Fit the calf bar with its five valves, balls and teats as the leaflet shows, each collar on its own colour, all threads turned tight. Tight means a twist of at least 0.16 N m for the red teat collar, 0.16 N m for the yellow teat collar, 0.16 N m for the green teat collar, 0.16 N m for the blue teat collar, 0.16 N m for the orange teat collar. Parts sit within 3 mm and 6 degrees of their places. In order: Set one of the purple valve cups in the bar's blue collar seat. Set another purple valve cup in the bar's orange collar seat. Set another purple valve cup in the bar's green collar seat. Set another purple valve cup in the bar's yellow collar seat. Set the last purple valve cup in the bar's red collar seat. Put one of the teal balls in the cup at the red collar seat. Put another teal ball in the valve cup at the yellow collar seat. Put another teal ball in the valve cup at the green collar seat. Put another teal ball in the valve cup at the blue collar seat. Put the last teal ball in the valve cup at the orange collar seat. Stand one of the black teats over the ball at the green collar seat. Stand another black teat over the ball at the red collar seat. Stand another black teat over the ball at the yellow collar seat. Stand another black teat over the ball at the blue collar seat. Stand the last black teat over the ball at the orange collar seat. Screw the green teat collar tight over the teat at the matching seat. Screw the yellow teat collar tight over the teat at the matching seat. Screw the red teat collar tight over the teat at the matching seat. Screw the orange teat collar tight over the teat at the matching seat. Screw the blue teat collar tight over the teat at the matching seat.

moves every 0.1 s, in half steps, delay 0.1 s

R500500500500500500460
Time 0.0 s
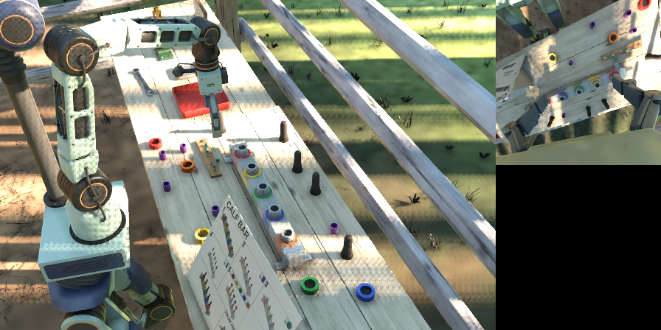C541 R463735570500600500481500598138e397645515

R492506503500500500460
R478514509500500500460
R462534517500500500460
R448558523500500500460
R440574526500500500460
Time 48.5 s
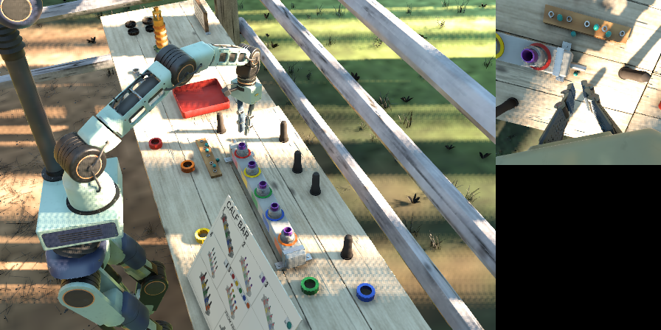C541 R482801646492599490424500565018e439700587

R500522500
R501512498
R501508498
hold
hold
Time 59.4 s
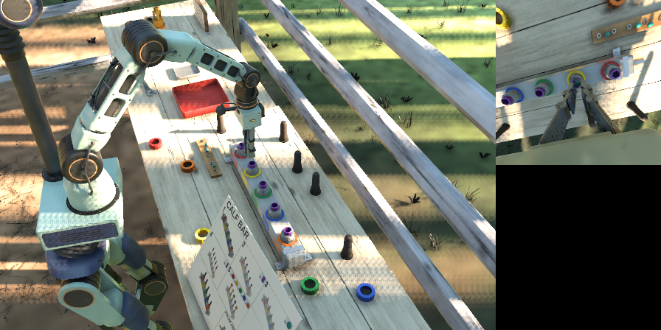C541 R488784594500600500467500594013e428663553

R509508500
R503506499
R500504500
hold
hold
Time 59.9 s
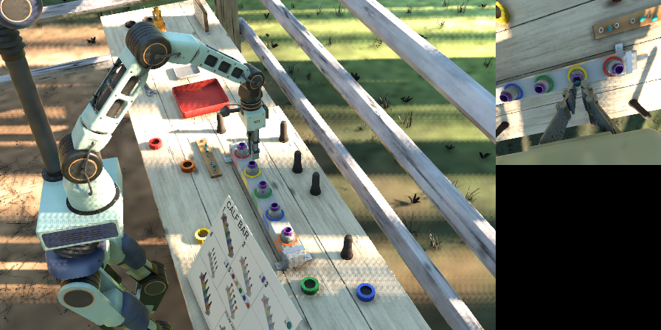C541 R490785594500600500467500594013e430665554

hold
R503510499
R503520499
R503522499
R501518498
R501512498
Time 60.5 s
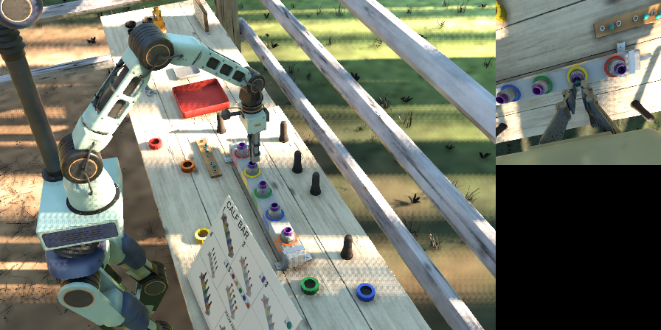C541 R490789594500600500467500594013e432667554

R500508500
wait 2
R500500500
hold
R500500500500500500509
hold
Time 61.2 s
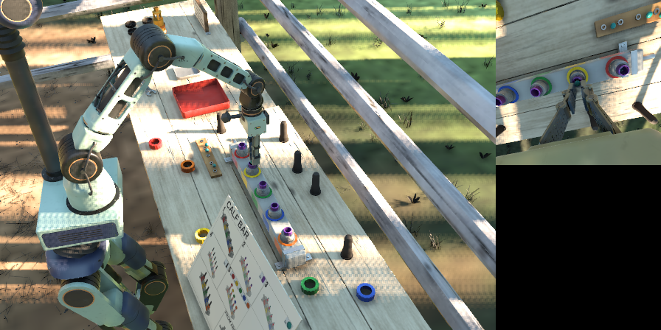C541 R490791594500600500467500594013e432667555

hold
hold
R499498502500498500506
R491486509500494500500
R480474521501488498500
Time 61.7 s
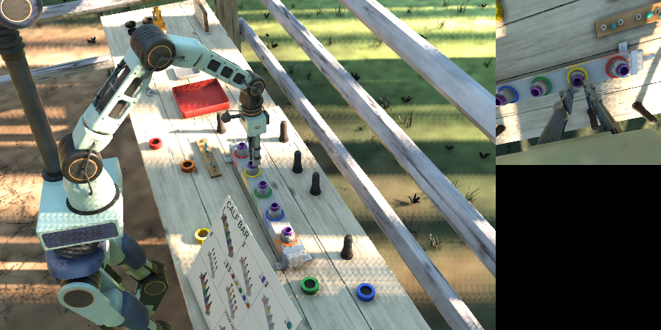C541 R490790594500600500466500594028e432667555

R462472544502478496500
R447478561502468496500
R443488565502464496500
R444496562502462496500
R445504560504462497500
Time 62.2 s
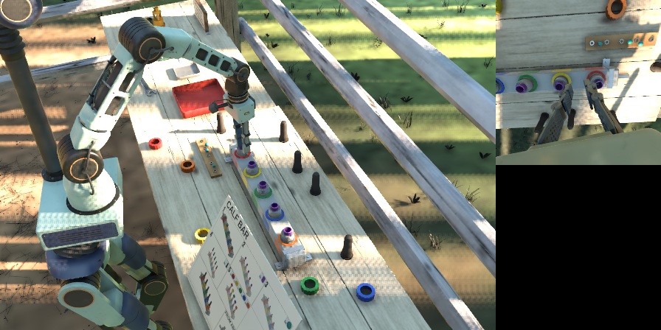C541 R480785606503600502446500584028e425663557

R448510559504462497500
R449514557504462497500
R452516556504464497500
R450522555505464498500
R450526555505462498500
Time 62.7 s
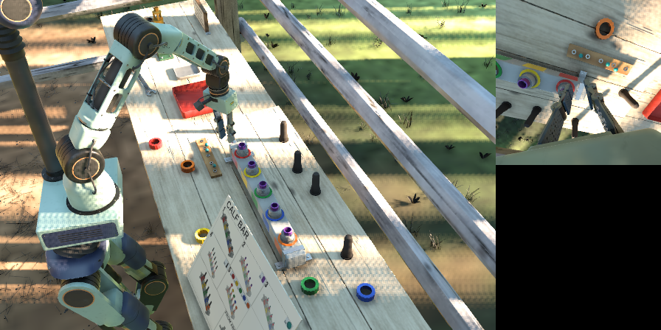C541 R464788624505600506418501557028e423663563

R449532557505462498500
R451536558505464498500
R449544557505466498500
R454546551505470498500
R466540537504480500500
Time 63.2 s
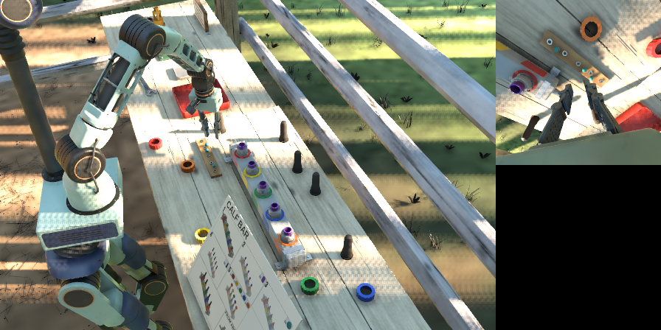C541 R452797638504599512404500529028e424668570

R480528521502492501500
R494516508
R498508504
hold
hold
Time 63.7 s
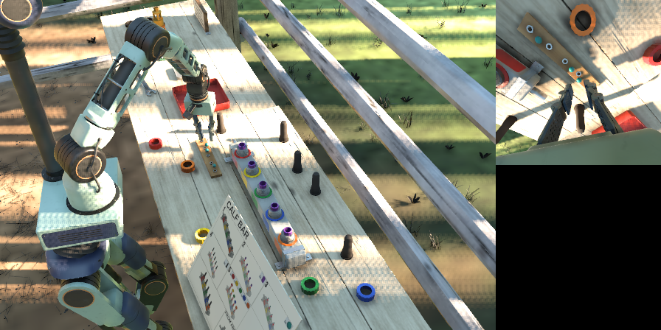C541 R446804644503599513402500519028e425672575

hold
hold
R498512499
R497526501
R496532503
R499528502
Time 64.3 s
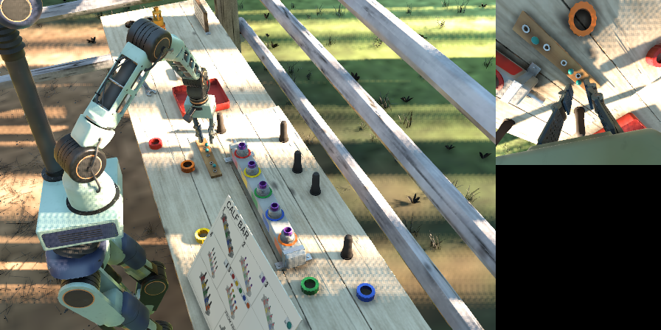C541 R446808644503599513402500520028e426674577

R500520500
R500512500
hold
hold
R500500500500500500483
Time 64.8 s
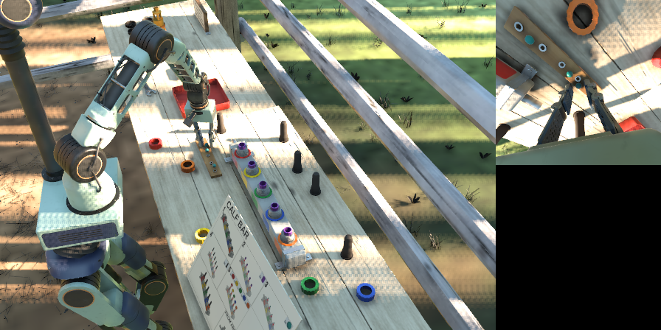C541 R446811644503599514402500520028e427676579

hold
hold
hold
hold
hold
R502480492
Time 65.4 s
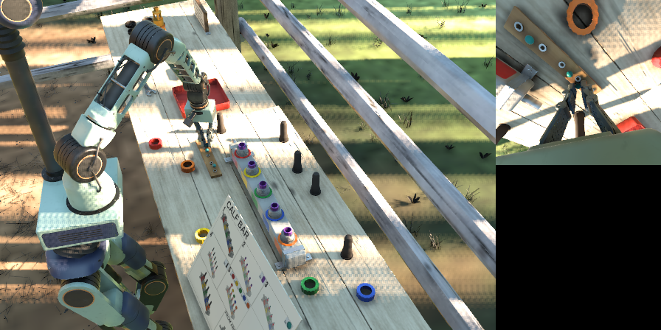C541 R446811644503599514402500520013e427676579

R505460480500504500500
R514448451497510501500
R520450425496512500500
R530454410495514502500
R537460404496518503500
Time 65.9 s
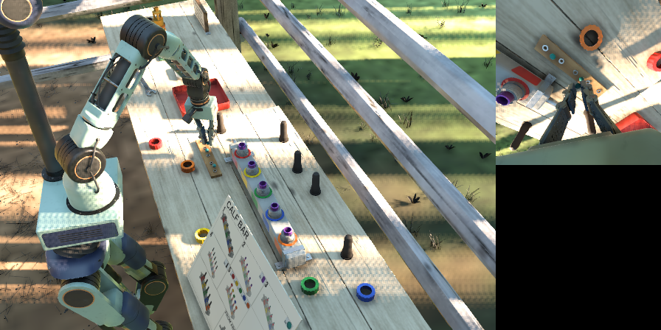C541 R449800632504599512404501527013e424668570

R544466404496520503500
R547470407495518502500
R552472410492518503500e502482447
R557474410494520504500
R560476412494520504500
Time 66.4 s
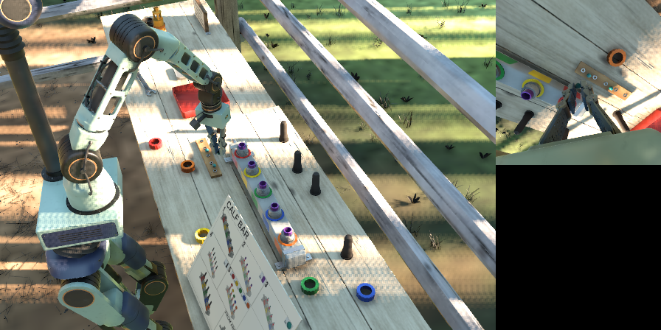C541 R462791606503600507410500543013e422659553

R564478413495520502500
R567480420495518502500
R573480418495518502500
R576484424495518502500
R578486430496516503500
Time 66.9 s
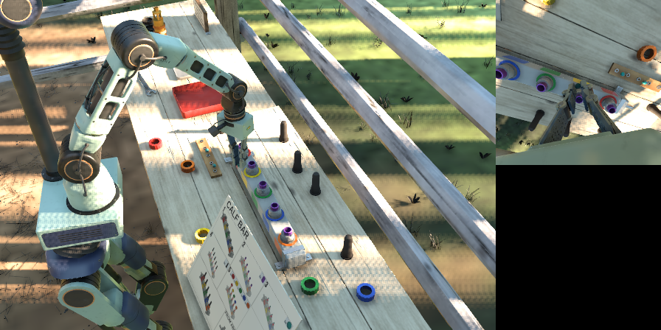C541 R483785580501600502420500560013e426659541

R574492439496512503500
R564496449497508501500
R541502472498504499500
R522506487498502499500
R509508496
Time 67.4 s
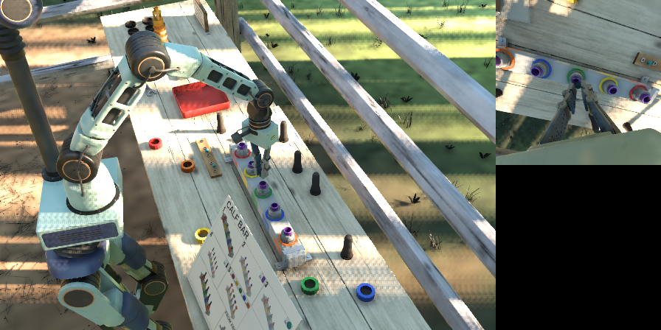C541 R497784569500600500425499566013e433664537

R502506501
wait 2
R500500500
hold
R500502500
R500510500
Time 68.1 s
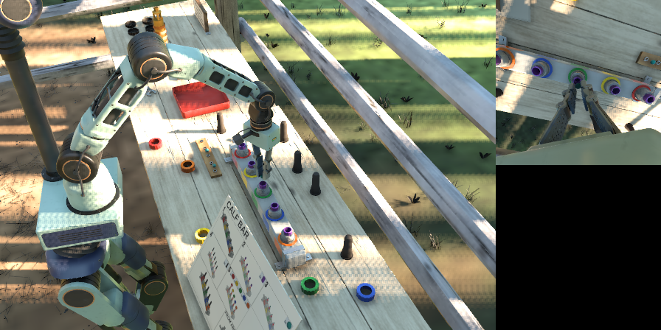C541 R497785569500600500425500566013e433664537

R501520498
R501524498
R501520498
R500512500
R500508500
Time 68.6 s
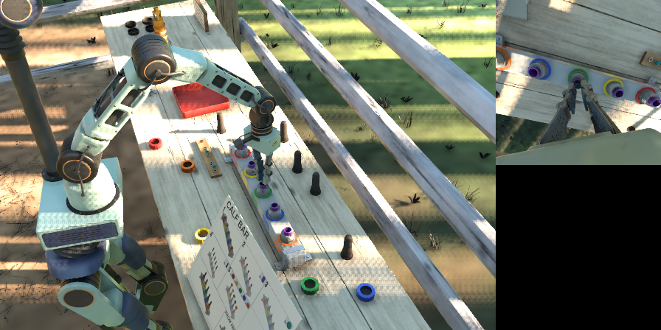C541 R497790569500600500425500566013e435666538

hold
hold
hold
R500500500500500500509
hold
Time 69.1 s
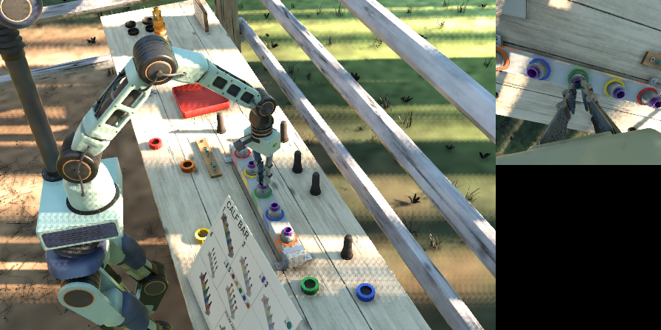C541 R497791569500600500425500566014e436666538

hold
hold
R497498501500500500506
R491486509500496500500
R482476522500490500500
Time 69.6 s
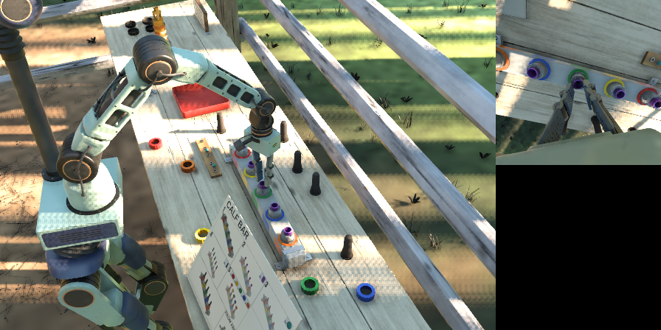C541 R497791569500600500425500566028e436666538

R466474546500482500500
R451478567500474500500
R443484579500468500500
R442492580500466500500
R442500576500464500500
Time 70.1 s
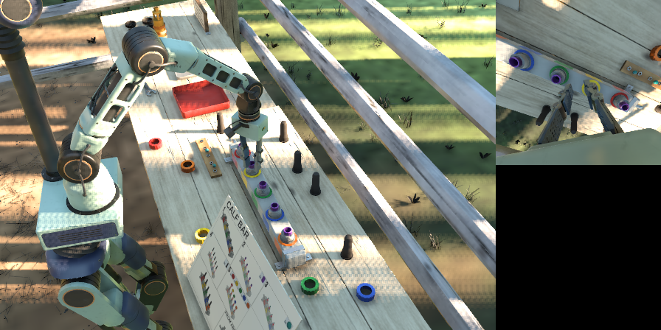C541 R487785582500600500413500550028e430662542

R445504573500464500500
R447510570502464501500
R447514570501466503500
R447516570499466502500
R446518571500464500500
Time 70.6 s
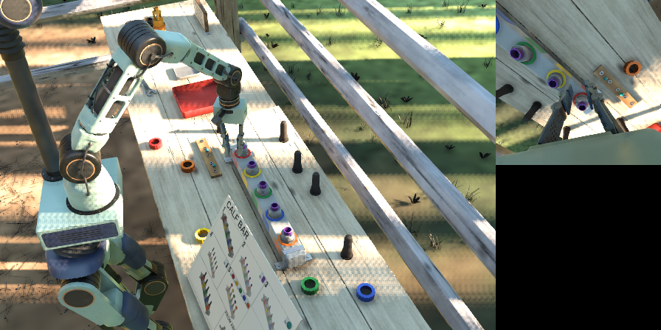C541 R470787604500600500401500515028e428663552

R448524568502464501500
R446528571502464501500
R446534571500466500500
R445538573500468500500
R450542564502472501500
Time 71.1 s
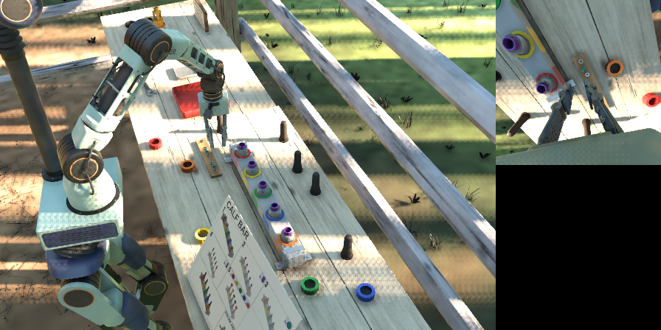C541 R456795624500600499402500482028e429669565

R459540555503476499500
R472532537501486498500
R485522521
R494512508502500501500
R497506501
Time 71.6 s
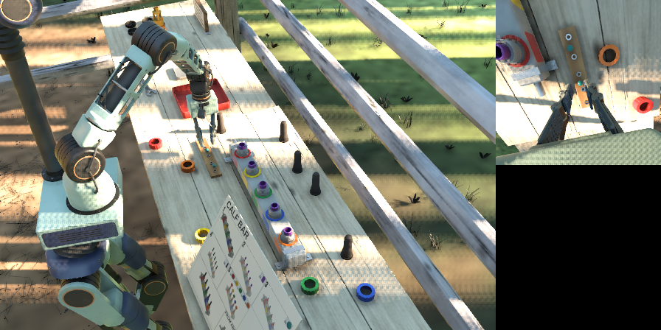C541 R448803635501600499405500468028e430674573

hold
R500502500
hold
hold
R499512502
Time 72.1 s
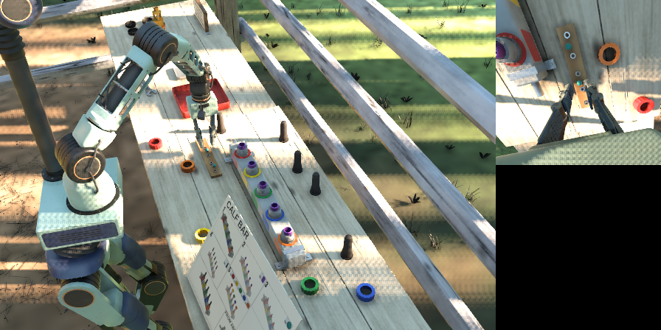C541 R447804635500600500405500468028e430675573

R496524504
R496530504
R499528502
R501522498
R500512500
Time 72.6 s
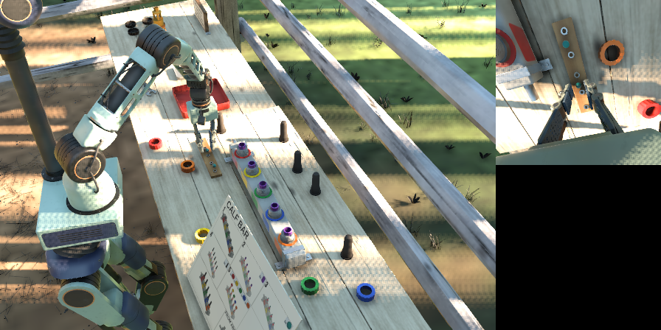C541 R447810636500600500405500468028e432678576

R500506500
hold
R500500500
R500498500500500500483
hold
R500500500
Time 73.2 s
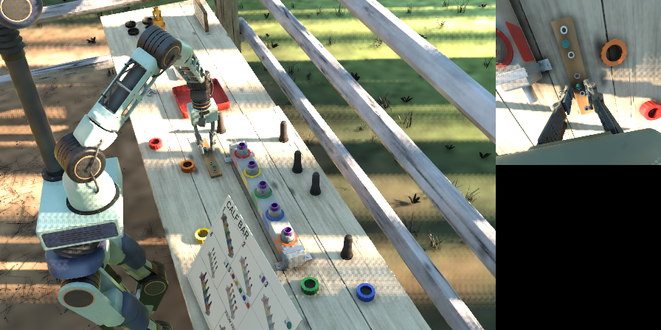C541 R447811636500600500405500468026e432679576

hold
hold
hold
R503486490500502500500e503492486
R505472476500506500500
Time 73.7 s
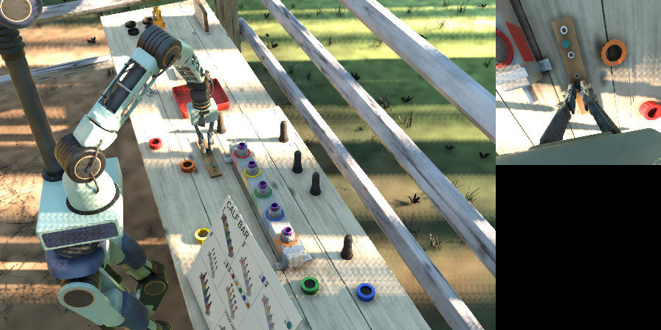C541 R447811636500600500405500468013e432679576

R514466446500514500500
R523466422500520500500
R532468409500524500500
R536470406500526500500
R538472407499528502500
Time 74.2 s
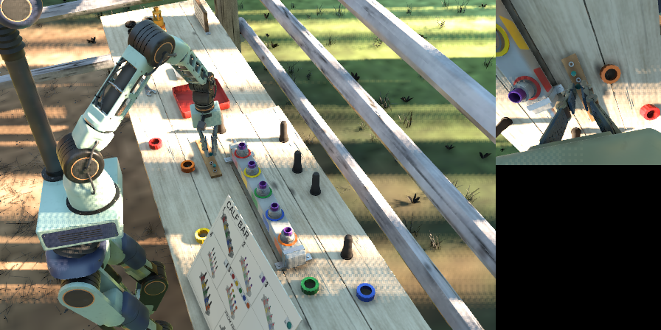C541 R453802618501600501401501484013e430669564

R541474409499530502500
R544476412497530501500
R547476412498530499500
R548476414500530500500
R551476416500532500500
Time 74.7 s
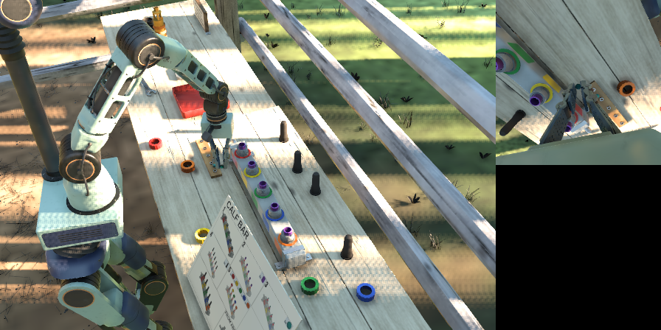C541 R466794590500600501401500515013e426660545

R556478416497532501500
R557478417497532501500
R560478421500530500500
R561478419500530500500
R564480422498530499500
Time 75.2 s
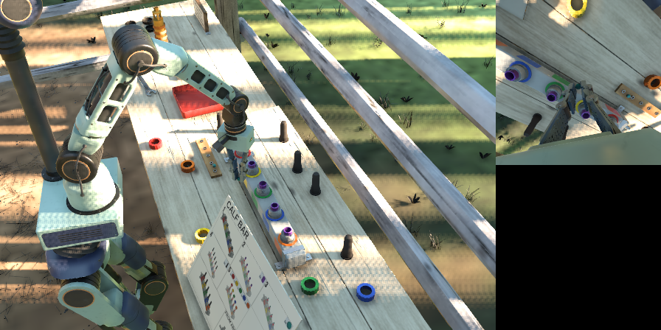C541 R480789570500600501409500541013e426659536

R567482424498528499500
R570484428498526499500
R571486430500524500500
R565490438500518500500
R554496451498512499500
